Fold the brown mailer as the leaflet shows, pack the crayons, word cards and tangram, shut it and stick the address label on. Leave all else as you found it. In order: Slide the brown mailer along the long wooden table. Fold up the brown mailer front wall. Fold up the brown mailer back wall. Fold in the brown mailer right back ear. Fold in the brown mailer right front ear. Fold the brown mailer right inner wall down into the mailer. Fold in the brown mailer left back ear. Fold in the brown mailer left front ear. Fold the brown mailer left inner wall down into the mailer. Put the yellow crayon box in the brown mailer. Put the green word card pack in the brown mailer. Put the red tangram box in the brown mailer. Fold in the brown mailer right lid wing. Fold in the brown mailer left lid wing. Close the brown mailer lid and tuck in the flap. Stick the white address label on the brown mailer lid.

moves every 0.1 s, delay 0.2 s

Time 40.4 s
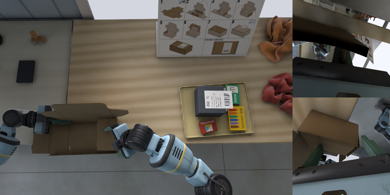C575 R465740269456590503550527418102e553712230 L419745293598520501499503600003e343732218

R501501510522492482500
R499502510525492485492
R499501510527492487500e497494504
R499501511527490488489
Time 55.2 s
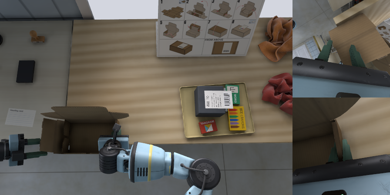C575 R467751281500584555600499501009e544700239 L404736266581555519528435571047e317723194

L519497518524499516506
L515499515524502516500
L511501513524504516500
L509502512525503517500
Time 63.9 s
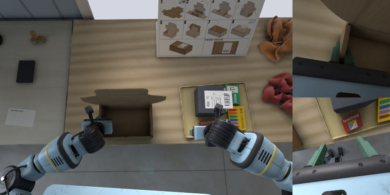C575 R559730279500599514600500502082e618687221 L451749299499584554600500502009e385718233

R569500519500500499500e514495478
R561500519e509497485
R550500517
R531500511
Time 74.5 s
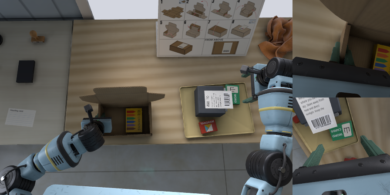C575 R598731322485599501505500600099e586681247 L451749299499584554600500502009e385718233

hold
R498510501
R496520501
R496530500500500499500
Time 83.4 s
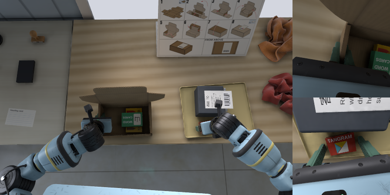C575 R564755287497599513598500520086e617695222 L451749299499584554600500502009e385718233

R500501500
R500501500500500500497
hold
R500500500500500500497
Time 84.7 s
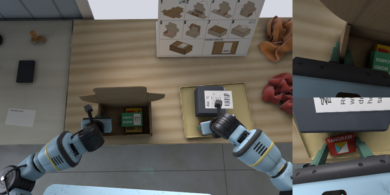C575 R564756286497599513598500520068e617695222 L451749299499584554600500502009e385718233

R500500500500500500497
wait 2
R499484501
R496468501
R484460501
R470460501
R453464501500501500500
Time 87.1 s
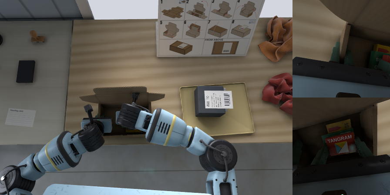C575 R484747293500599514600499503068e555694254 L451749299499584554600500502009e385718233

hold
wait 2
Re501496500
R501500500
hold
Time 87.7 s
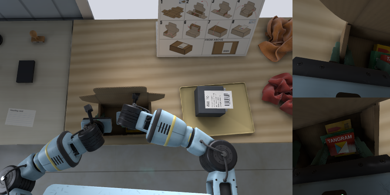C575 R484747293500599514600500503068e555694254 L451749299499584554600500502009e385718233

hold
hold
R500500501500500500512
hold
R500500500
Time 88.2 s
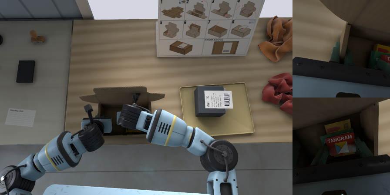C575 R485747293500599514600500503068e556694254 L451749299499584554600500502009e385718233

hold
R500498500
R500488499
R501476497
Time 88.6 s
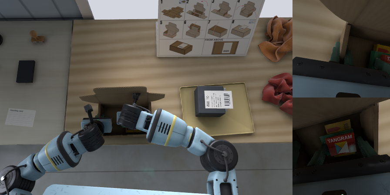C575 R485747293500599514600500503080e556693254 L451749299499584554600500502009e385718233

R507466493499501501500
R514464490497503503500
R524473490493509508500
R531485491489515514486e542504493
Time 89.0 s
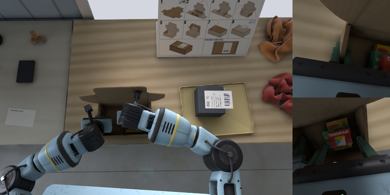C575 R488734290498599512600502501080e560688254 L451749299499584554600500502009e385718233

R536492492484521518500e549512488
R536493495482524521480e550517483
R532494498483523521500
R526494502484521519492
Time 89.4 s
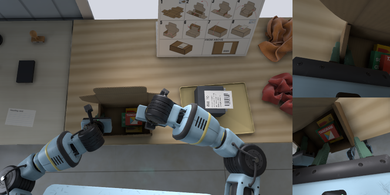C575 R502729287474597495592523469052e580693249 L451749299499584554600500502009e385718233

R521494505485520518500
R518494508486519518494
R518494508486519517500
R518493507485519517500
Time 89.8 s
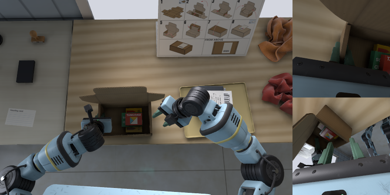C575 R512726289446583487569535437038e593700241 L451749299499584554600500502009e385718233

R518493507485519518500
R517494508486519517500
R515495513486520517500
R512495519486520518500
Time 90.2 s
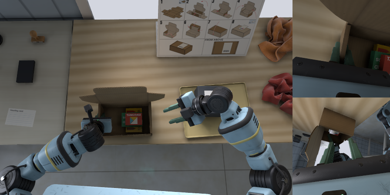C575 R520723292423563490538532413038e602706234 L451749299499584554600500502009e385718233

R510497529485520518500e502511494
R507498538485520518504e494510501
R501498546487519517500
R495499548488517515509
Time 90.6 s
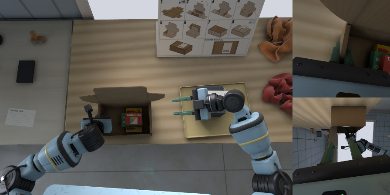C575 R524721304408540504503516401041e602711231 L451749299499584554600500502009e385718233

R485501543491513511500
R478500534494509507500
R476500512497504503500
R478500490500501501511
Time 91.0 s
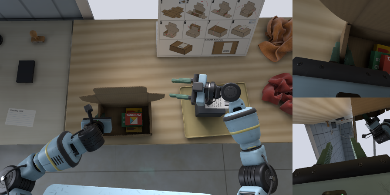C575 R519721322405525518482500402050e591714238 L451749299499584554600500502009e385718233

R484500471504497500500
R487500463507494500511e519509483
R477500469506492500500
R464500478502490500500
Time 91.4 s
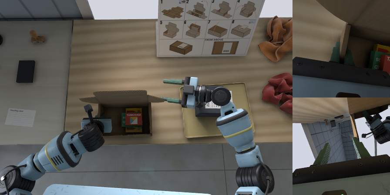C575 R512721313404524516485504401071e595717234 L451749299499584554600500502009e385718233

R458501489498490500500
R459500498495492499485
R468499502495494499500
R477499504496496500467
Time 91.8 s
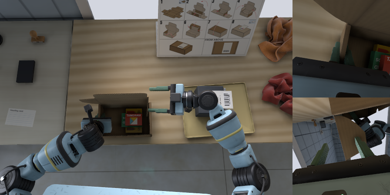C575 R496721307403524503498503400067e586718239 L451749299499584554600500502009e385718233

R485500505498497500500
R490501505499499500460
R494500504500500500466
R498500502
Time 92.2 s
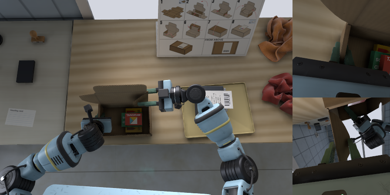C575 R489721309403524497503499400021e578716243 L451749299499584554600500502009e385718233

hold
hold
L500500500500500500513
hold
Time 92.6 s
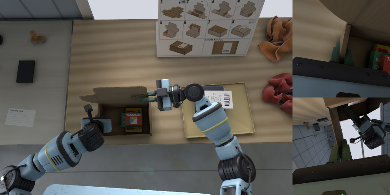C575 R488721309403524495505499400008e577716243 L451749299499584554600500502009e385718233

hold
L500500500
L500498499
L500488492
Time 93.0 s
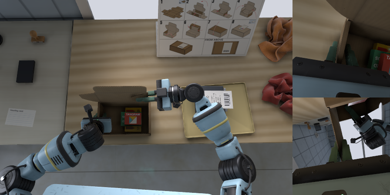C575 R488721309403524497503500400008e578716243 L451749299499584554600500502022e385718233

L501476484
L501468481e495487504
L500467481498498498507e495485504
L497473485492494491500
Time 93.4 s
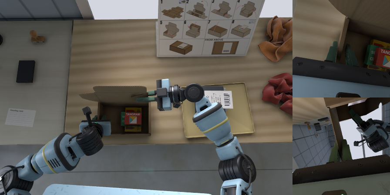C575 R488721309403524497503500400008e578716243 L451741293499584555600500502022e383715234

L495480491487489483515
L493484493484486479500
L494484493483486477507
L495483493483486478500
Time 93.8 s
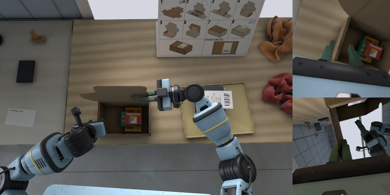C575 R488721309403524497503500400008e578716243 L449731288511591541596480518038e381713233

L494484494484486479500
L491487497484487479500
L489492500485487480500
L486494503485487480500
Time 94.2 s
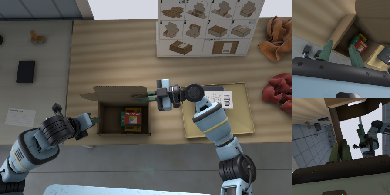C575 R488721309403524497503500400008e578716243 L446724286535591523580459543045e378714230

L484495506485487480494
L483495506485487479500
L483495505484487479500
L483495505484487480500
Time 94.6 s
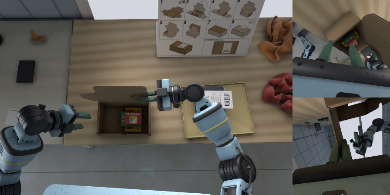C575 R488721309403524497503500400008e578716243 L440721288559580512555450567045e374718225

L484495505485487480500e492507488
L487495507485486480500
L490496511485486480500
L493497519485487480500
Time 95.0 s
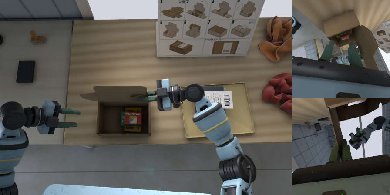C575 R488721309403524497503500400008e578716243 L433719290579561509524456587039e371722219

R500500500 L494498525484487479500
L494498531484487479500
L494499536485487480506
L498499544486487481500
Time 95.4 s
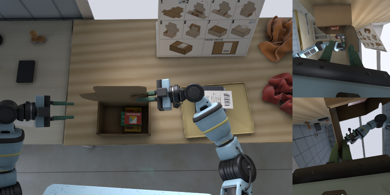C575 R488721309403524497503500400008e578716243 L429717301592536514495476597039e376725221

L504500548487488483509
L518501539491492488500
L529500524495495494500
L525500501498497498500
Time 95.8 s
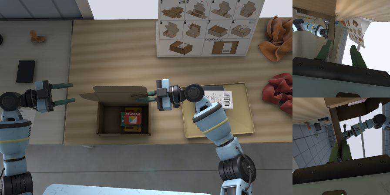C575 R488721309403524497503500400008e578716243 L431717319596515524476498597051e386724231

L514499480501500500512
L511500467505504500500
L516499464508507500510
L527501472505509501500
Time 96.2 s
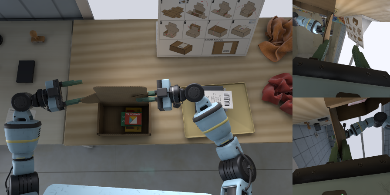C575 R488721309403524495505500400008e577716243 L439717314596513524476497597062e387730226

L536501484501510501500
L539500495497509500500
L537499502495508500483
L529500505495506500500
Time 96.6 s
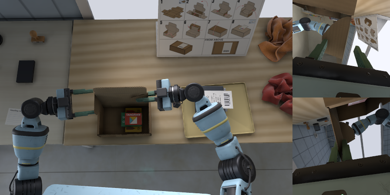C575 R488721309403524496504500400008e578716243 L453717306598513512489495599072e391733226

L521500505497504500461
L514499505498502500500
L509499505499501500460
L505500503500501500467
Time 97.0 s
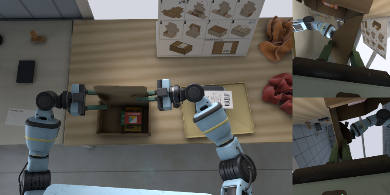C575 R488721309403524497503500400008e578716243 L463717308599514504496500600033e398731232

hold
hold
hold
hold
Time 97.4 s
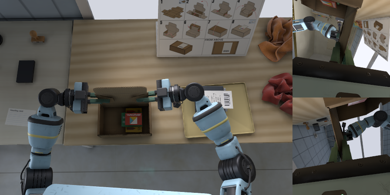C575 R488721309403524495505499400008e577716243 L464717309599514502498500600009e399729233

R499500498506502500500 L501500496505499500500
R500501494512501500500 L501501491512499500500
R500503490518500500500 L501502486518500500500e490512486
R500504488523500500500 L501503484523500501500e490514483
R500506487525501500500 L501505482525500501500
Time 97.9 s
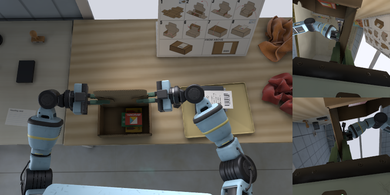C575 R489721307403524497506511401008e580719241 L464717306599514504498488599008e397732230

R500508488525501500500e516514484 L501507482525501500500
R500510489525501500500e514514484 L501509482525501500500
R500511490524502500500e511515484 L501510483524501500500
R500510493521502500500 L501510486520501500500
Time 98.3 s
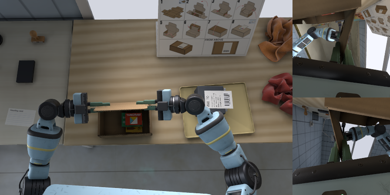C575 R489723301403522505506546411008e587724235 L464720300599513509498453588008e394740222

R500509496515502500514 L501508489514502500500
R500506499508502500500 L501505493507502500500
hold
L500502498
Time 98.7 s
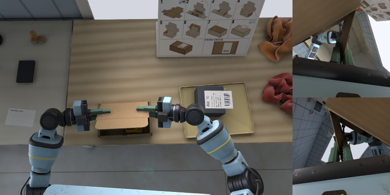C575 R489727297402519511505568427022e588729230 L464723295599511513499431572008e394744217

R503500500
R514499499
R527497498 L500502499500500499500
R536491496500500499500
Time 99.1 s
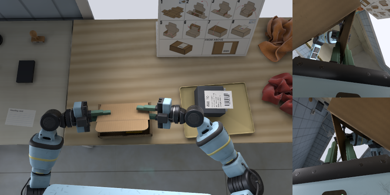C575 R490727297403519512505569427022e590729229 L464723294599511512499430572008e394744217

R537482493499501497500
R526465490494502489500
R511451487490503481478
R489452484491503481500e509445522
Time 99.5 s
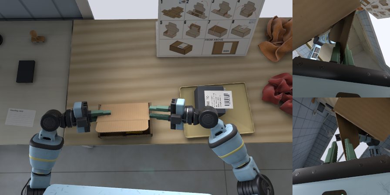C575 R504722295404524513506567426022e601722226 L464723294599511512499430571008e394744217

R471465483493503487500e493459524
R459480486495502493500
R456493490497501496500
R459499492499500498500
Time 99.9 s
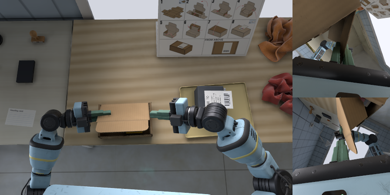C575 R498703288413547513518555419000e600704236 L464723294599511512499430571008e394744217

R464501490502500499500
R473509480508499498500
R481519472515499497500
R486529477517502496500
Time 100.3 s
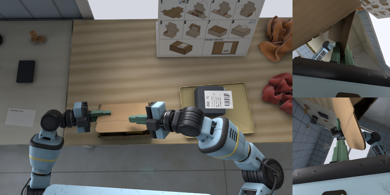C575 R481703283414550513520555419000e592703241 L464723294599511512499430571008e394744217

R486536486516505495500
R486542500514506494500e491518499
R487540513513505494500e486518501
R491531519511504495500e486515501
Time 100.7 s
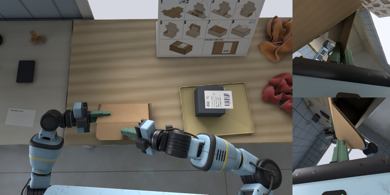C575 R475715275419550530520573434000e591709240 L464723294599511511500429570008e394744217

R495523520508503496500 L502500500499499500500
R499516515505502497500 L501504496505501500500
R502515509503502497500 L501507490511503499500
R502516504502503497500 L501511486516504499500
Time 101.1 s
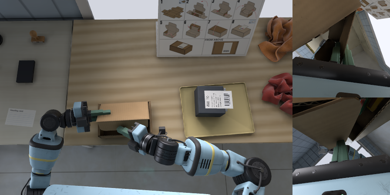C575 R471725280423549540522580445000e588714240 L464723295598512515498428570009e394744216

R503516500 L502514484520504500500
R503512498501503499500 L502515485519504501500
R503507497501503499500 L502512488514504501500
R502495494 L502509492507504501500
